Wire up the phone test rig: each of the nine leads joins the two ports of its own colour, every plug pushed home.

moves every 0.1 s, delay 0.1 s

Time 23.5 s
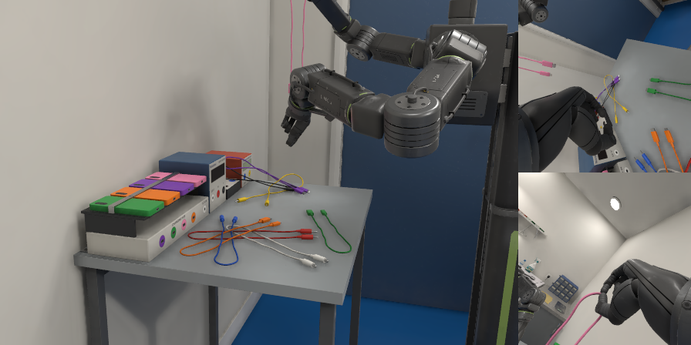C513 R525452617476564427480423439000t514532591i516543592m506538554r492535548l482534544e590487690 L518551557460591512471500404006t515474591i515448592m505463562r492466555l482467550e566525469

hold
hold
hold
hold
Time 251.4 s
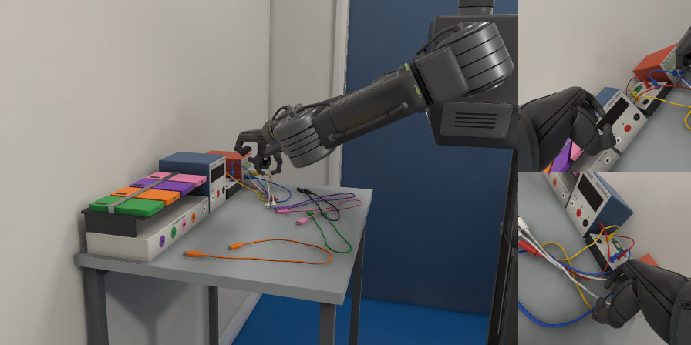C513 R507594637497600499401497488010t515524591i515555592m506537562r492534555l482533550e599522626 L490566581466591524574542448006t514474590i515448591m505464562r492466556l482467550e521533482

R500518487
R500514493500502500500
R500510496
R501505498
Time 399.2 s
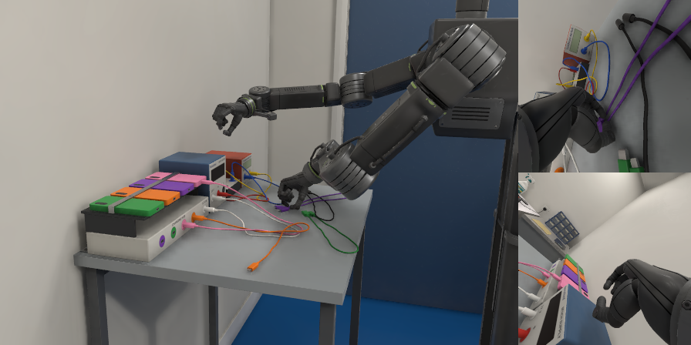C513 R473551601452577458461439431006t515526590i515553592m506536562r491534555l482533550e574523634 L520602587465591477563504422000t515469590i515449591m506464562r492467555l482467550e546555504

Lt500497500i500499501
Lt500497500i500498501
Lt500500499i500501501
Lt500498498i500503500m500500497r500500498l500500498
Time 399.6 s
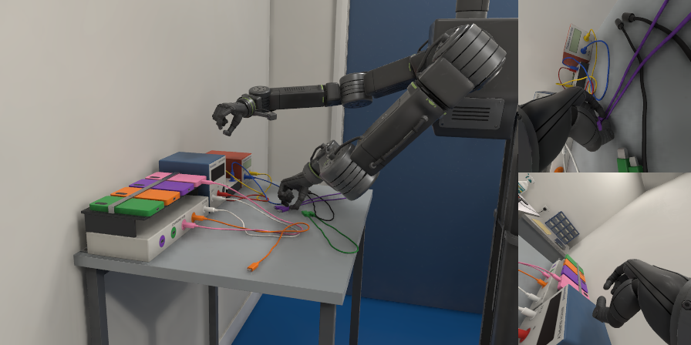C513 R473550601452577458461439431006t515526590i515553592m506536562r491534555l482533550e574523634 L520603587465591477563504422000t515467590i515448590m506464562r492467555l482467550e546555503

Ll501500498
Lr500500497
Lm500500497l501500498
Lr500500498l500500498
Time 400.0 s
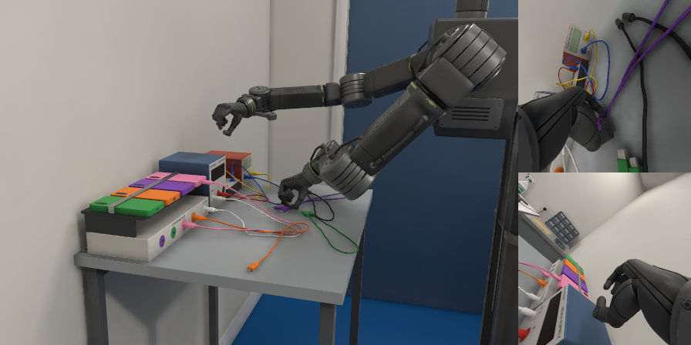C513 R473551601453577458461439431006t515526590i515553592m506536562r491534555l482533550e574523634 L520603587465591477563504422000t515466589i515449590m506463559r492467553l483467548e546555504

Lm500500497r500500498l500500498
Li500503500m500500497r500500498l500500498
Lr500499498
Lm500499498l500499498
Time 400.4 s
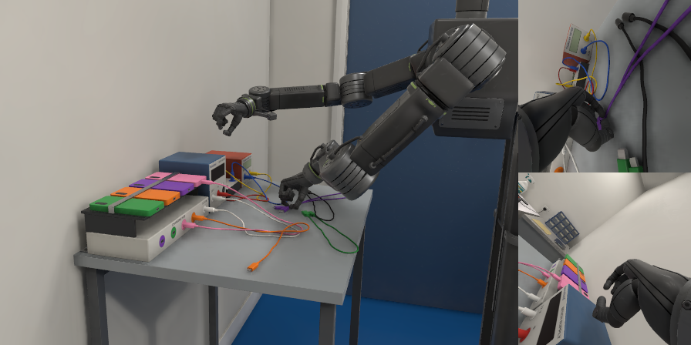C513 R473550601452577458461439431006t515526590i515553592m506536562r491534555l482533550e574523634 L520603587465591477563504422000t515466589i515449590m506463555r492466550l482467545e546555504

hold
Lr499499499
hold
hold
Lr500499499
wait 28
L501502497
L501501497e496497500
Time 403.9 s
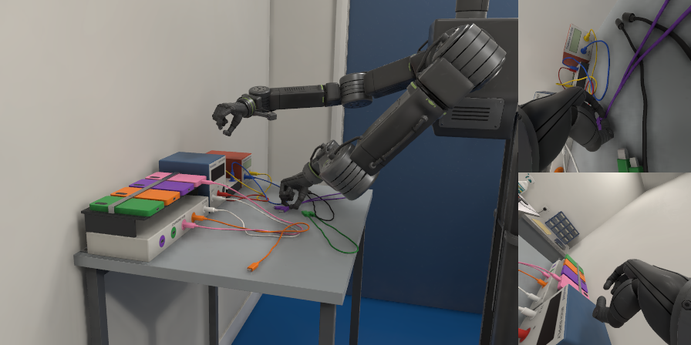C513 R473550601453577458461439431006t515526590i515553592m506536562r491534555l482533550e574523634 L520603587465591477563504422000t515466589i515449590m506462554r491464548l482466544e546555504

Le495496500
hold
hold
Lt500498499
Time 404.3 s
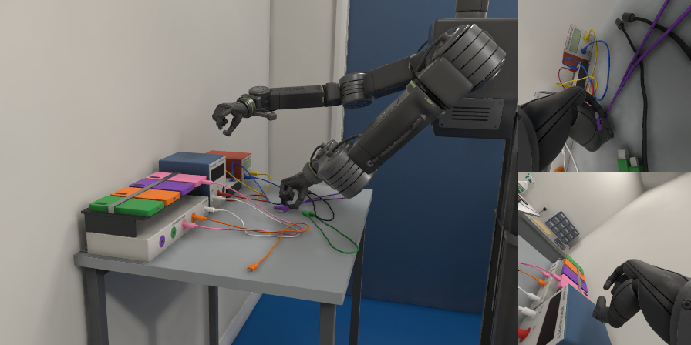C513 R473551601453577458461439431006t515526590i515553592m506536562r491534555l482533550e574523634 L520602587465591476563504422000t515466589i515449591m506462554r491464548l482466544e545554504

hold
hold
hold
hold
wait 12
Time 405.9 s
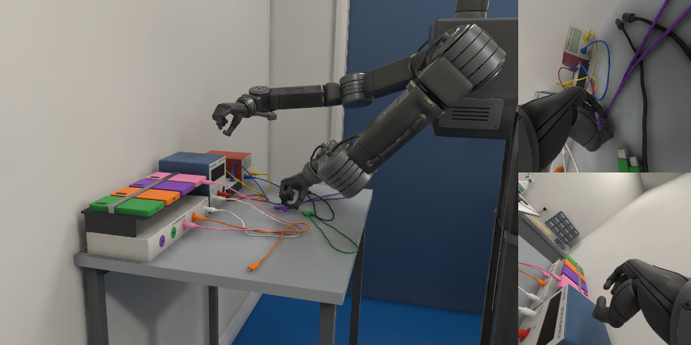C513 R473551601453577458461439431006t515526590i515553592m506536562r491534555l482533550e574523634 L520602587465591476563504422000t515466589i515449591m506462554r491464548l482466544e545554504

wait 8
Lt500499500
Lt500503501i500500499m500501502r500500501l500500501
Lt499510503i499495501m500501506r500503503
Lt499514501i499492501m500501507r500501504l500500504
Li499492502l500501503
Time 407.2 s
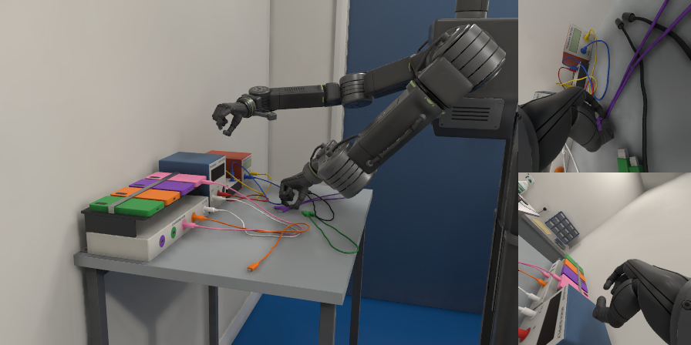C513 R473550601453577458461439431006t515526590i515553592m506536562r491534555l482533550e574523634 L521603587465591476563504422005t514473591i515447590m506464559r492466551l482466545e545554504

Lt500508500i499492502m500500503r500500502
Lt500503500i499493502r500500502l500500501
Ll500500501
Li499495502r500500502l500500501
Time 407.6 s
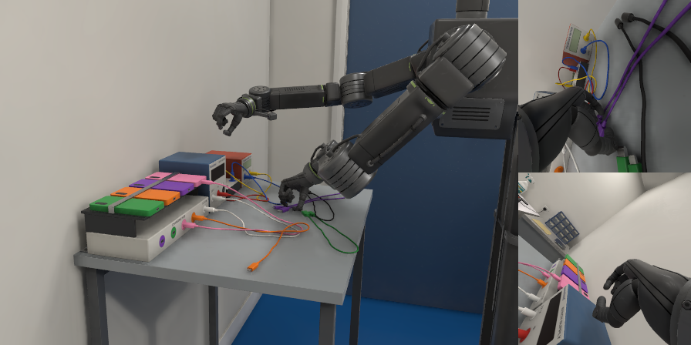C513 R473550601452577458461439431006t515526590i515553592m506536562r491534555l482533550e574523634 L521603587465591476563504422015t514480591i514442591m506464562r492466553l482466548e545554503

Li499495502r500500502l500500501
hold
Ll501500501
L500500499
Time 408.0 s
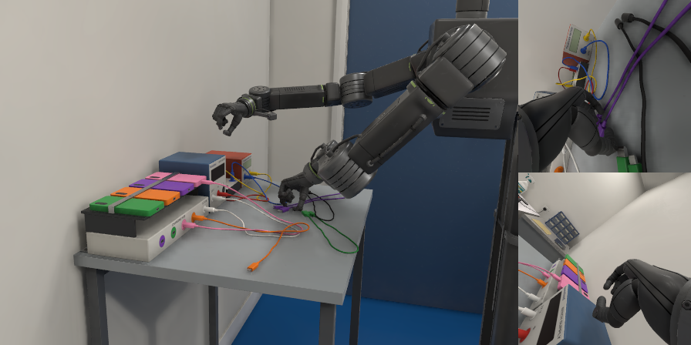C513 R473550601452577458461439431006t515526590i515553592m506536562r491534555l482533550e574523634 L521603587465591476563504422016t514480591i514441591m506464562r492466555l481466549e545554503

L499498498
L498494497l500501501e493495499
L496486495i500498501e488491497
L495480495i500501500e484487496
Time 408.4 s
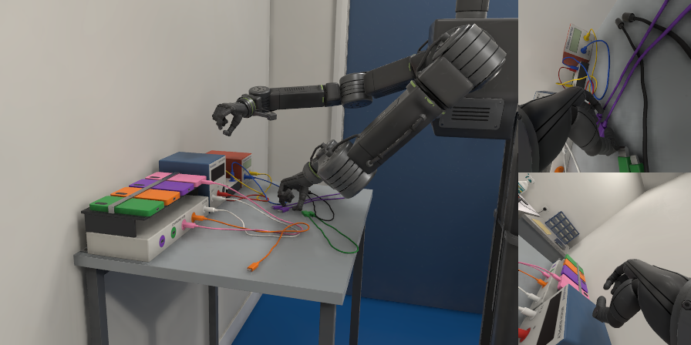C513 R473551601453577458461438431006t515526590i515553592m506536562r491534555l482533550e574523634 L520601586465591476563503422017t514480590i513437593m506464562r492466555l482467550e543552503

L495480495i500503499
L496485496i500504499
L498491497
hold
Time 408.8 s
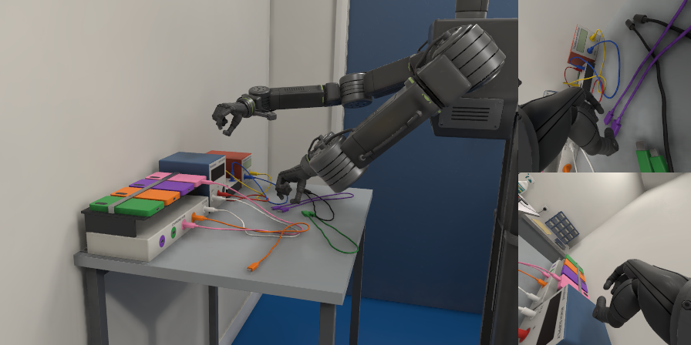C513 R473550601453577458461439431006t515526590i515553592m506536562r491534555l482533550e574523634 L518596585465591476563503422016t514481590i514440592m506464562r492466555l482468550e540550502

hold
hold
L501500499t500501500i500501500
L501501499500499500500t500496500i500505500e499497503
L504502502500498500500e495491507
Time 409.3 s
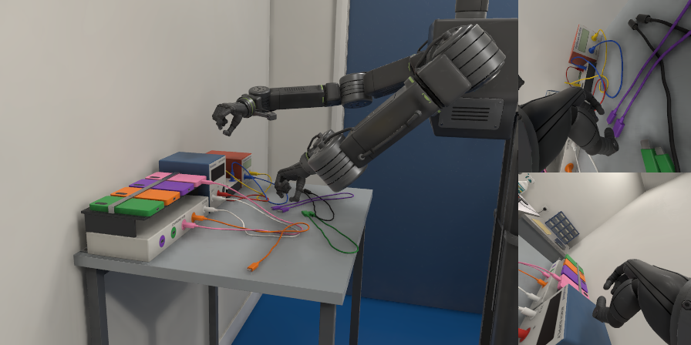C513 R473551601453577458461439431006t515526590i515553592m506536562r491534555l482533550e574523634 L518596585466591476563503422015t514480591i514442592m506464562r492466555l482468550e540549502

L509503507501496499500i500505500e481468520
L506507503500492500500t500497500i500503500e471446531
L500508498499489501500e477448532
L496510495499488501500t500498500e491467525
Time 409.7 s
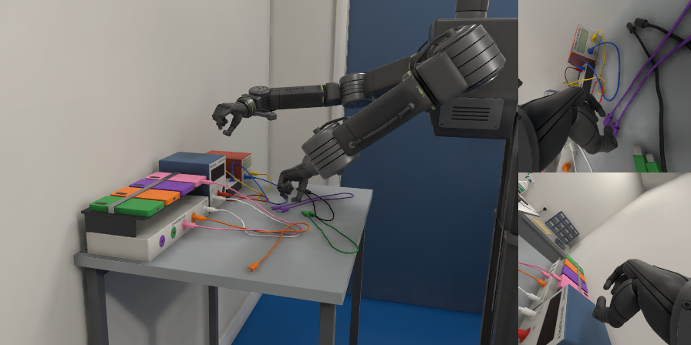C513 R473551601453577458461439431006t515526590i515553592m506536562r491534555l482533550e574523634 L521597587467591475567504426008t514476591i515447592m506464562r492466555l482468550e533537510

L498510497500490500500t500500499i500502499l500500499e502490515
L501511499500494500500t501500500i500500499e508505508
L501511499t500499500e509511503
L501509499i500499500l501500500e508512500
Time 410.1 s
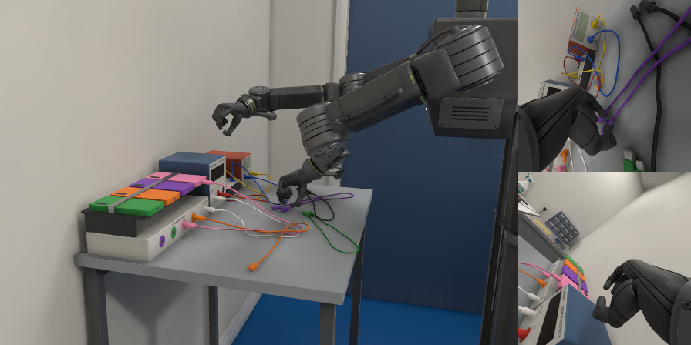C513 R473550601453577458461439431006t515526590i515553592m506536562r491534555l482533550e574523634 L520602586469590470574504433007t515475590i515448591m506464562r492466555l482468550e534535514

L501506499t500499500
hold
Li500499501
Lt500498500i500502501
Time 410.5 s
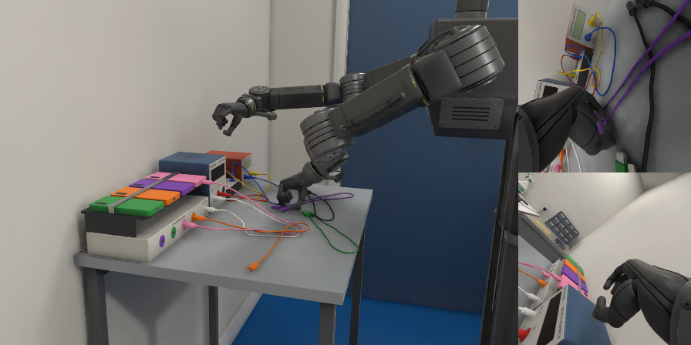C513 R473550601452577458461439431006t515526590i515553592m506536562r491534555l482533550e574523634 L520603586469590471574504433006t514474590i515448591m506464562r492466555l482467550e535537513

Lt500496500i500504501
Lt500496500
Lt500497500i500504500
Lt500497500i500505500
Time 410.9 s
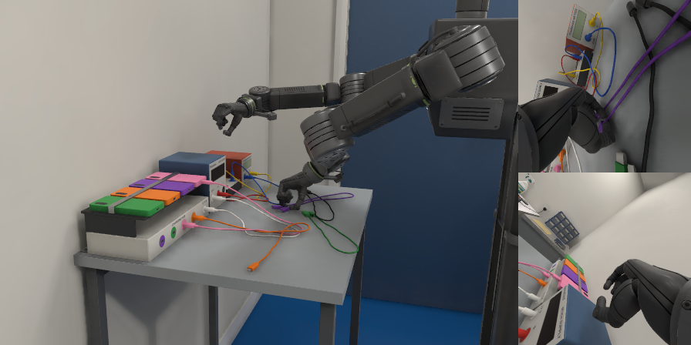C513 R473551601452577458461438431006t515526590i515553592m506536562r491534555l482533550e574523634 L520603587469590471574504433001t514470590i515451592m506464562r492466555l482467550e535537513

Lt500497500i501505500
Lt500497500i501505500
Lt500499500i500501500
Lt500498499i500503499
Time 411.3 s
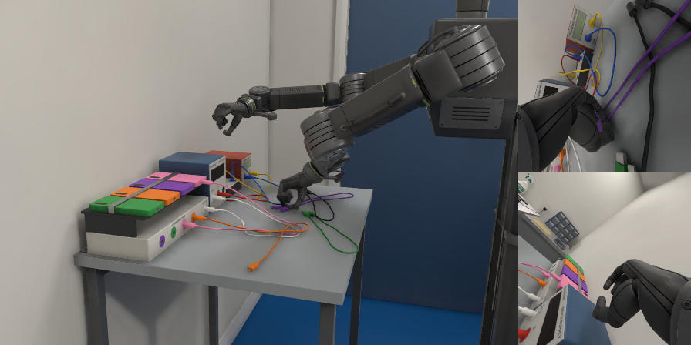C513 R473550601452577458461439431006t515526590i515553592m506536562r491534555l482533550e574523634 L520603587469590471574504433000t514469591i516454592m506464562r492466555l482467550e535537513

Lt501496497i501505497m500500498r500500497l500500498
Lm500500497
hold
Lm500500497r500500498l501500498
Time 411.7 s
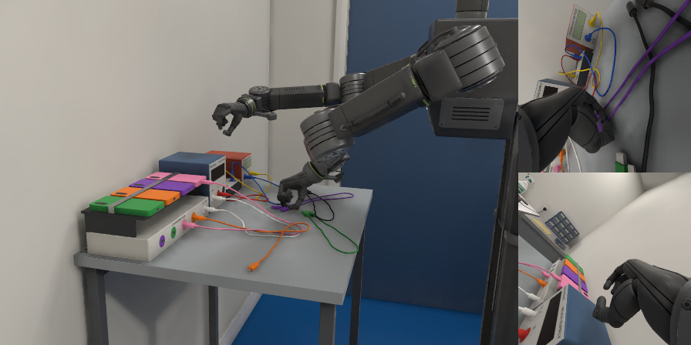C513 R473550601452577458461439431006t515526590i515553592m506536562r491534555l482533550e574523634 L520603586469590471574504433000t514469590i516454591m506464558r492466552l483467547e535537513

hold
Lm500500497r500500498l501500498
hold
Lm500500497r500500498l500499498
hold
Le502504499
L501499498
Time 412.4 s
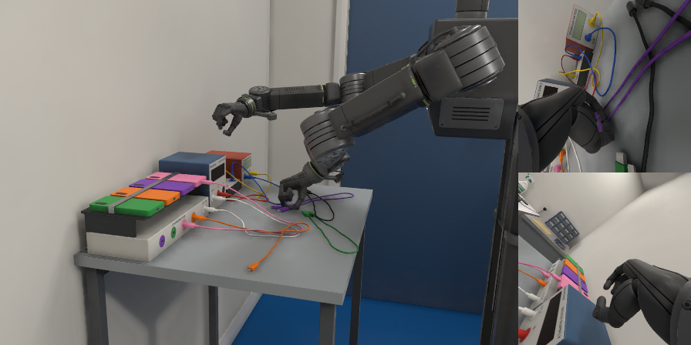C513 R473551601453577458461439431006t515526590i515553592m506536562r491534555l482533550e574523634 L520603586469590471574504433000t514469590i516454591m506464555r492466550l482466544e535537513

L501497498m500499499r500499499l500499499e498496501
L499488497500501500500e489482502
L496475493500503500500t500497499i500503499m500499500l500499500e479466500
L491462484500506500500m500500502r500499500l500500501e470460485
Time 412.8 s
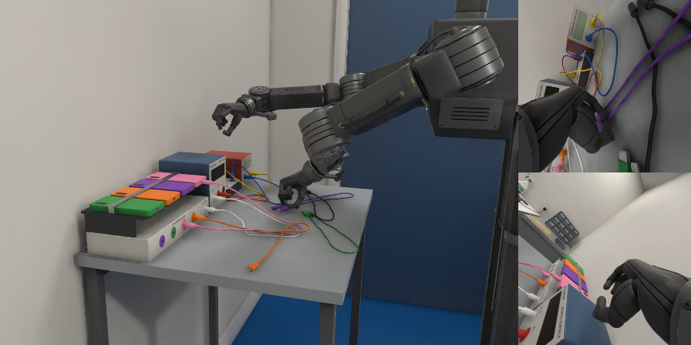C513 R473551601453577458461438431006t515526590i515553592m506536562r491534555l482533550e574523634 L519600586469590471574504432000t515469590i516454591m506463554r492465549l482466544e532533513

L484451473500511500500r500500501e465460466
L478444463500515500500m500500502l500501501e463458449
L474440458500518500500t501496498e466459437
L472440455499520500500i501504498e472458431
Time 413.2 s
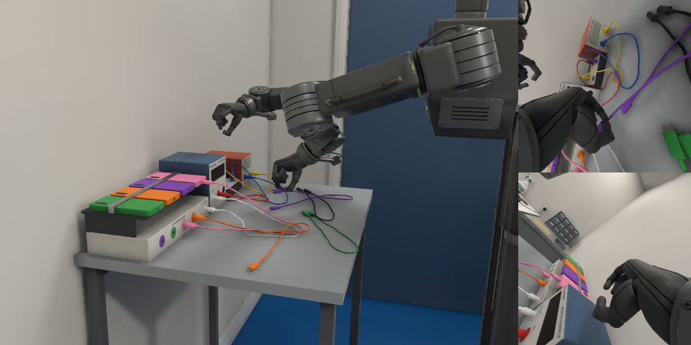C513 R473551601453577458461439431006t515526590i515553592m506536562r491534555l482533550e574523634 L511580574464591478560504420000t514469590i516454592m506463556r492465550l482466545e520519499

L471443454499520500500t501495498m500500499
L469451451500520500500r499499499l500499499
L467461446500520500500
L463473441500520500500m500500499e505468421
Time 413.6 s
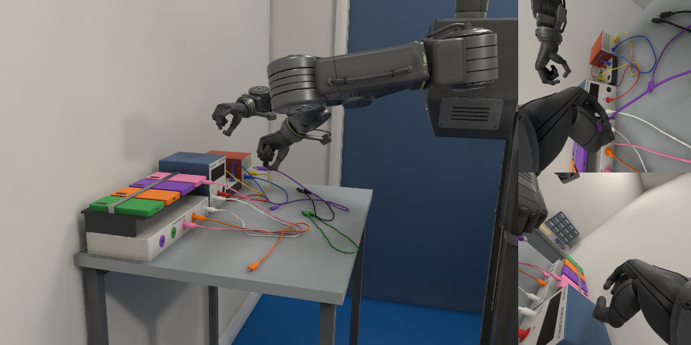C513 R473551601453577458461438431006t515526590i515553592m506536562r491534555l482533550e574523634 L502566561460590485543504410000t515469591i516454592m506463555r491465549l482466544e515506474

L460484437500520500500r500500499
L458494436500520500500
L459502436500520500500
L461513439500520499500
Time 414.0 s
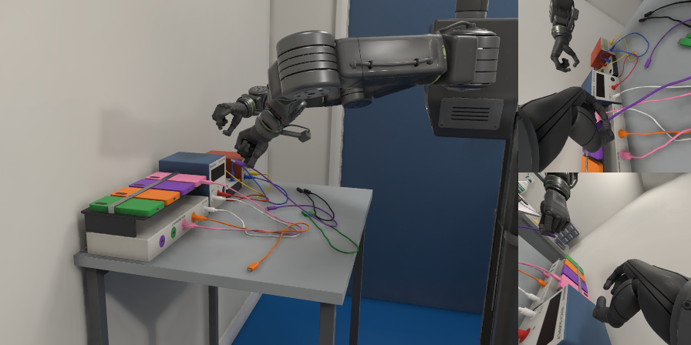C513 R473550601453577458461439431006t515526590i515553592m506536562r491534555l482533550e574523634 L486564537458591495517503402000t515468590i516455592m506463555r491465548l482465544e520498450

L464524443500520499500
L468530451501518500500e505481492
L472531461501515501500e504503493
L476531469501512502500e505529491
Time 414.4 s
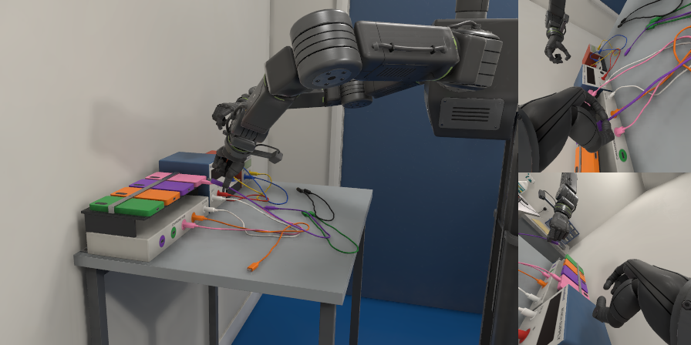C513 R473551601453577458461439431006t515526590i515553592m506536562r491534555l482533550e574523635 L475574522459591504497503400000t515468590i516455592m506463555r491465548l482465544e523494443

L480534472500512502500
L480542468500514501500
L478547465501516500500
L477546467501516500500
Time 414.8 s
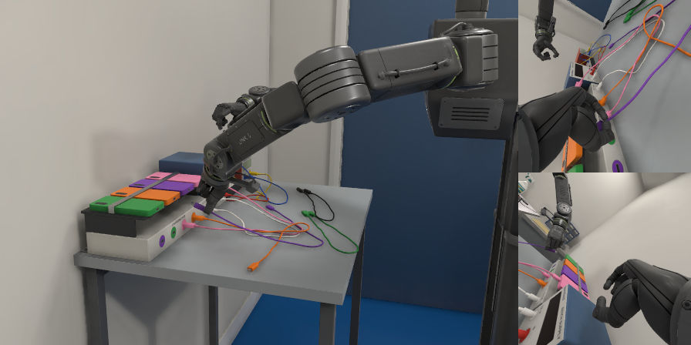C513 R473550601452577458461439431006t515526590i515553592m506536562r491534555l482533550e574523635 L468588512460591510481503402000t515468590i516455592m506463555r491465548l482465544e527512439

L477539474501514501500
L480526484501509501500
L483515493500505501500
L487506498
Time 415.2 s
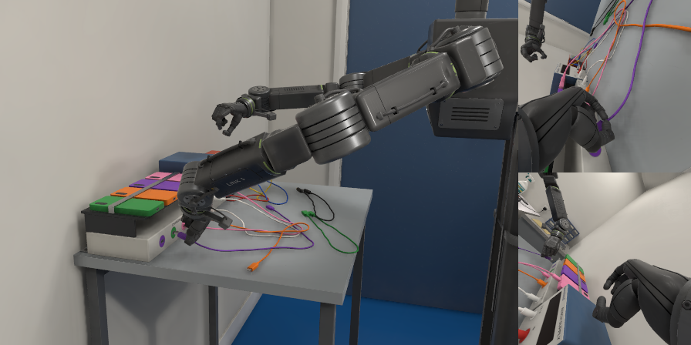C513 R473551601453577458461439431006t515526590i515553592m506536562r491534555l482533550e574523634 L461597506461591516471504404000t515468590i516455592m506463555r491465548l482465544e527524446

L491502501500501501500t500497498i500503498
Lt500497499m500500501r500500501l501500501
Lm500500502l501501501
Lr500500502
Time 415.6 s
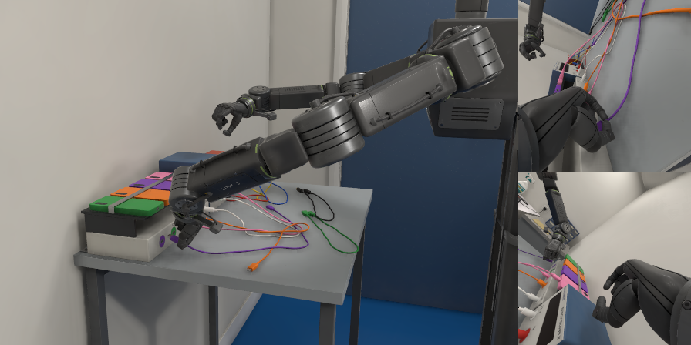C513 R473551601453577458461439431006t515526590i515553592m506536562r491534555l482533550e574523634 L459597507461591516470504405000t515468590i516455592m506463555r491465549l482466545e526525449

Ll500501501
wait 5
L501499501
hold
hold
hold
L500499500499500499500
L500500500499500496500
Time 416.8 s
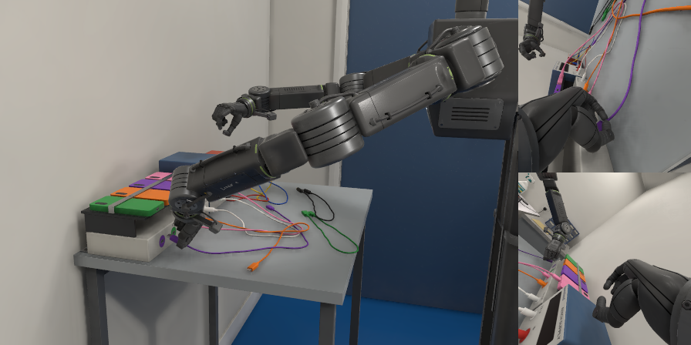C513 R473551601453577458461439431006t515526590i515553592m506536562r491534555l482533550e574523634 L458597507461591516470504405000t515468591i516455592m506463556r491465550l482467546e526525449

L498502500498500492500
L497503500497501489500
L496504501497501489500
L498503501497501490500
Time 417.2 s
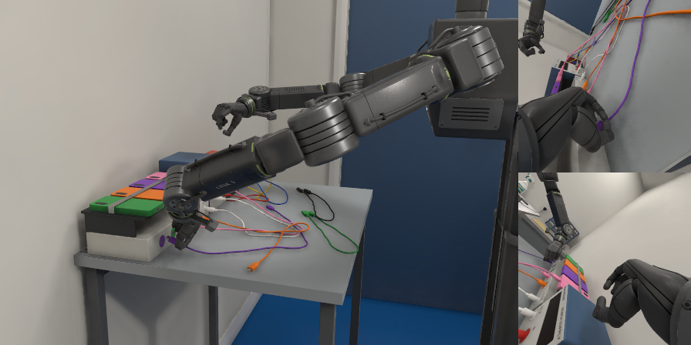C513 R473551601453577458461439431006t515526590i515553592m506536562r491534555l482533550e574523634 L457599507471595514470504405000t515468591i516455592m506463556r491465550l482467546e523526457

hold
L501499500499500497500
hold
hold
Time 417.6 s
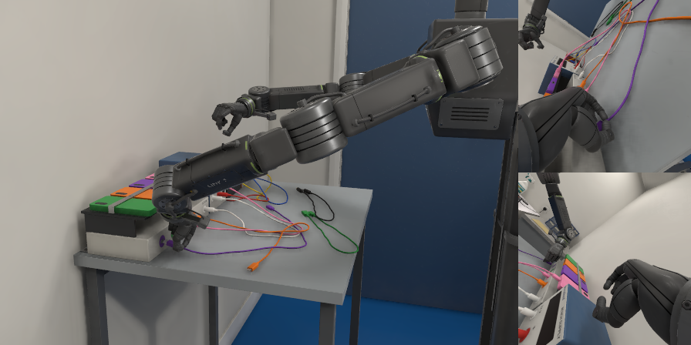C513 R473550601453577458461439431006t515526590i515553592m506536562r491534555l482533550e574523635 L457599507476596512470505405000t515468591i516455592m506463556r491465550l482467546e522527462

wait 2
L501499500
hold
L501499501
L500500501
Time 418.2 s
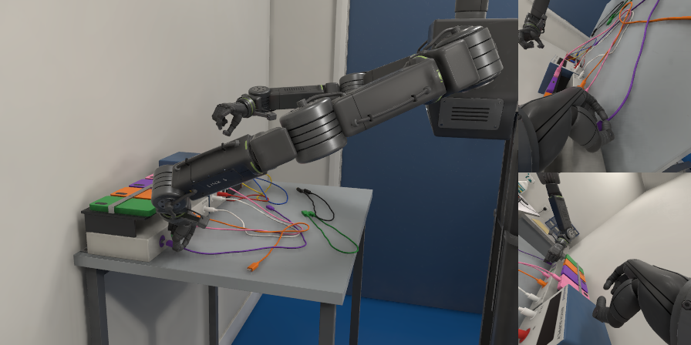C513 R473551601453577458461439431006t515526590i515553592m506536562r491534555l482533550e574523635 L457600507476596512470505405000t515468591i516455592m506463556r491465550l482467546e522527462

L499499501
L499499501
L499498501
L499496501500500501500
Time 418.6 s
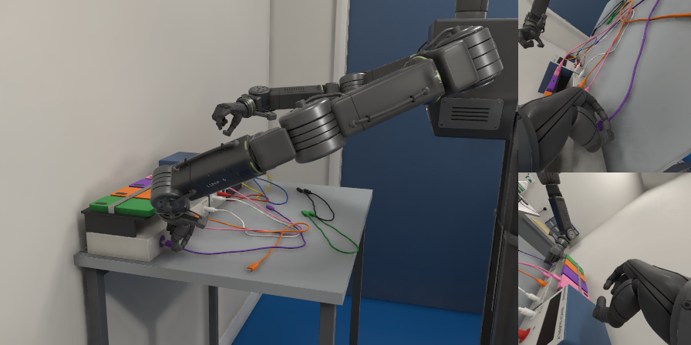C513 R473551601453577458461439431006t515526590i515553592m506536562r491534555l482533550e574523635 L456600507477596512470505405000t515468591i516455592m506463556r491465550l482467546e522527465

L498494501500500502500
L498492501501499504500
L497492500501499505500
L497494500502499506500
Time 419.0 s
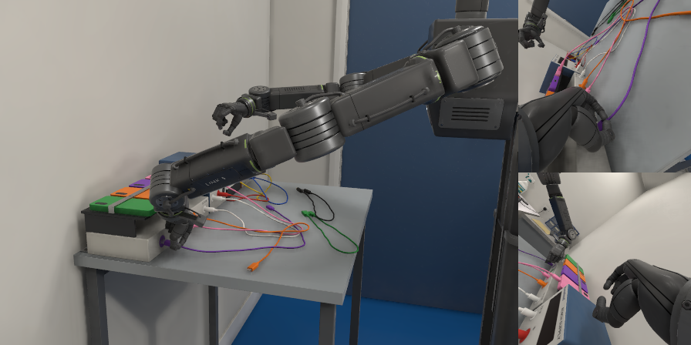C513 R473550601453577458461439431006t515526590i515553592m506536562r491534555l482533550e574523634 L455598508473596513470504405000t516469591i516454592m506463556r491465550l482467546e522526463

L497496500502500507500t499496498i501504498
L497498500502500507500i501505498r500500499l500499500e502498494
L497498501501499507500t499495498m500500499l500499499
L497499501501499505500m500500498r500500498
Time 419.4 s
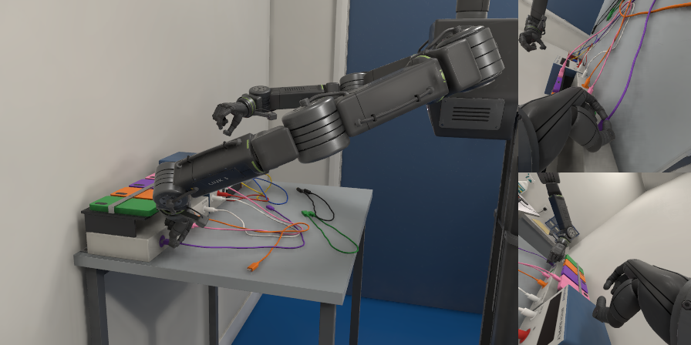C513 R473550601452577458462439431006t515526590i515553592m506536562r491534555l482533550e574523634 L454597508467593514470504405000t516469591i516454592m506463556r491465550l482466546e523526459

hold
Ll501500499
hold
hold
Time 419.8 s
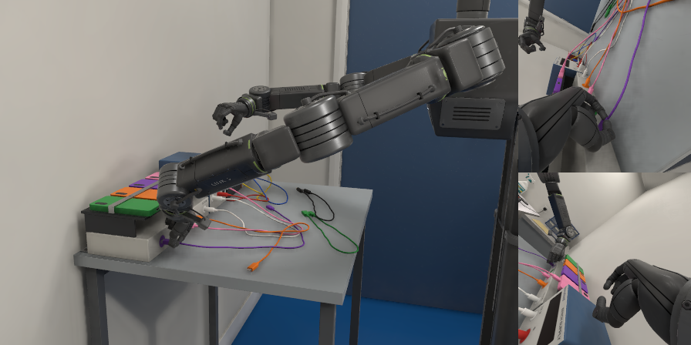C513 R473550601452577458461439431006t515526590i515553592m506536562r491534555l482533550e574523634 L454597508464592515470504405000t516468591i516454592m506463554r492465549l482466544e523526458

L497498500501500502500t499494497i501507497m500500499r500499499
L496498500501500504500l500499499
L495499500i501507496r500499499
L494500501m500499499
L493501501
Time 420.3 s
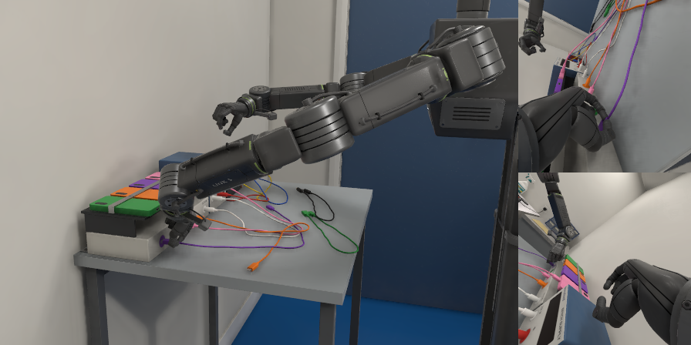C513 R473550601452577458462439431006t515526590i515553592m506536562r491534555l482533550e574523634 L454597508461591516470503405000t516469591i516454592m506463553r492464548l482465543e523526457

L493501501500499501500
L492500500
L494500499
L495498498
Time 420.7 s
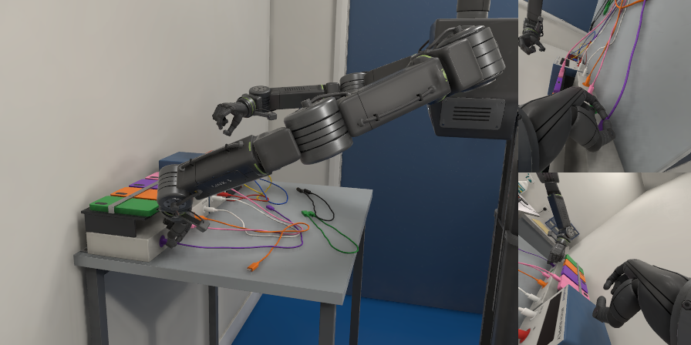C513 R473550601452577458462439431006t515526590i515553592m506536562r491534555l482533550e574523634 L452598508461591516470503405000t516468590i516454591m506462553r492464548l482465543e523526459

hold
hold
L495499500
hold
hold
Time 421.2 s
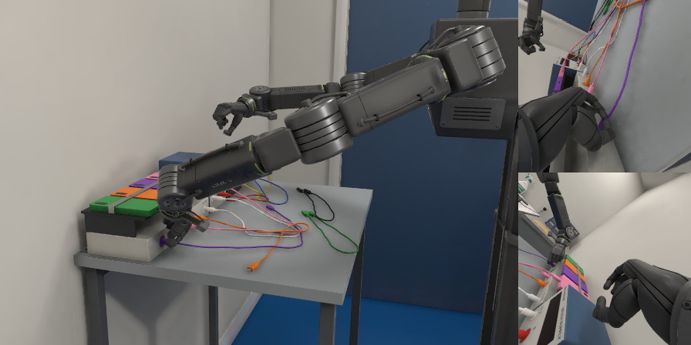C513 R473550601452577458462439431006t515526590i515553592m506536562r491534555l482533550e574523634 L452597508461591516470503405000t516468590i516454591m506462553r492464548l482465543e523527459

L497499499r500500499
L499499499t499497498i500504498m500501502r500501501l500501501
L501499499t498502499i499498499m499502506r500501504l501502504
L502499499t498505500i498494500m499500506r500501505l500501504
L503498499t498506501i498493501m500501507r500501504l500501503
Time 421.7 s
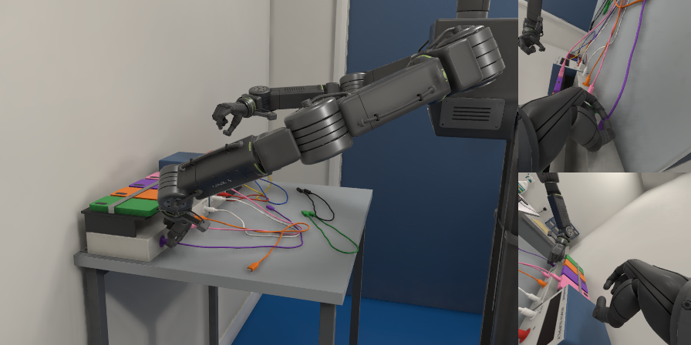C513 R473551601453577458461439431006t515526590i515553592m506536562r491534555l482533550e574523634 L452598508460591515470503405000t516469589i516453591m505463557r492465550l482466545e523526457

L505496499t499506501i499493501m500500505
L510489499t499505501r500500502l500500501
L516482499500501500500t500502500r500500502l500500501
L522473505500504499500t500499500i500501500l500500501
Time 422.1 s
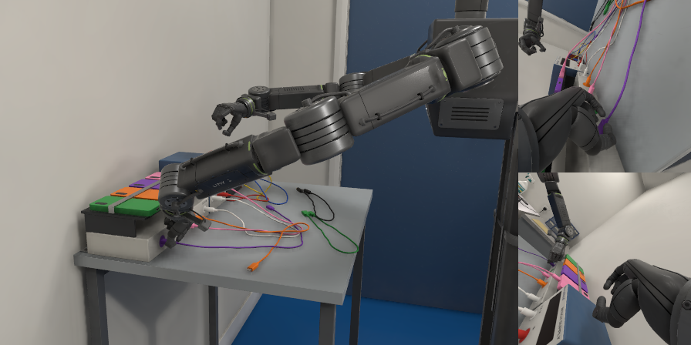C513 R473551601453577458461439431006t515526590i515553592m506536562r491534555l482533550e574523634 L455595508460590515470503405009t514476591i515445591m505463562r492466553l482467548e524524452

L526467515500507499500r500500502l500500501
L530463531500510498500l500500501e495475492
L532461543499514498500r500501501
L534462553499516497500l501500501
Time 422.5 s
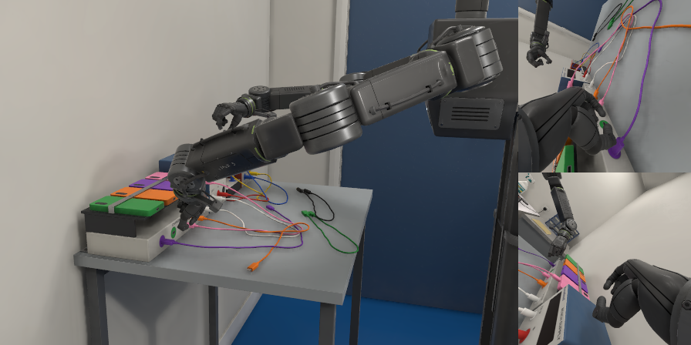C513 R473550601453577458461439431006t515526590i515553592m506536562r491534555l482533550e574523634 L462585514462591518463503407006t515474590i515447592m505463563r492466555l481467549e524516447

L535465557499517497500l501501501
L536471560499518497500
L537479562499518498500e486491535
L539487564499518498500e486495542
